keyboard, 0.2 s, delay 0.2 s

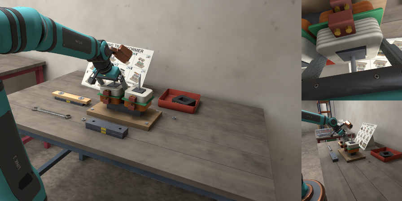R -145 380 1033, 24 82 51, -93 5 36, 110. Camera 520, 3 39 92, 100 -8 0

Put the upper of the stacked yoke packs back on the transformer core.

> a12 r16 s36 k1 e4 j3
